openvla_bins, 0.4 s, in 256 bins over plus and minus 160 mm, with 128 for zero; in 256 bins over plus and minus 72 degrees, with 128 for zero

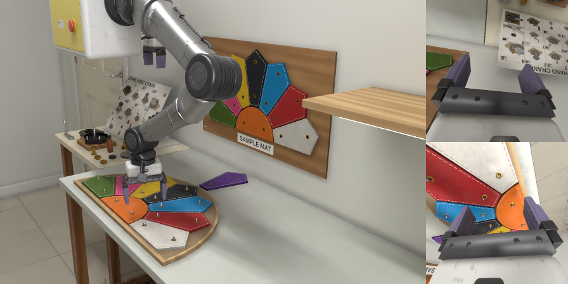R -195 154 1287, 0 95 31, -96 9 -28, 94. L -240 -323 1846, 0 95 31, -59 -25 77, 94. Base. Camera 639, 0 -95 -31

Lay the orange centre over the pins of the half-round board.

167 117 103 128 128 129 255 128 128 128 128 128 128 255 128 128 128
